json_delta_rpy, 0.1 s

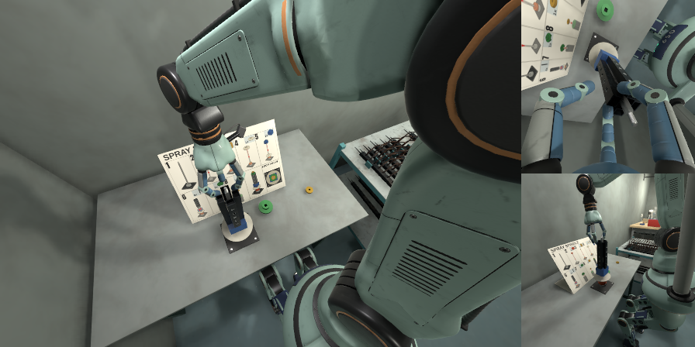R 302 166 311, -21 0 -98, -98 6 21, 37, tips 0 -31 147, 22 12 147, -22 12 147. Base. Camera 42 181 729, 51 -23 -83, -41 -91 0

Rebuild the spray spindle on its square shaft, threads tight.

{"arm": {"position": {"x": 8.1, "y": -1.5, "z": 6.0}, "grip": 0.35, "thumb": {"thumb_x": 0.0, "thumb_y": 0.2, "thumb_z": 1.0}}}
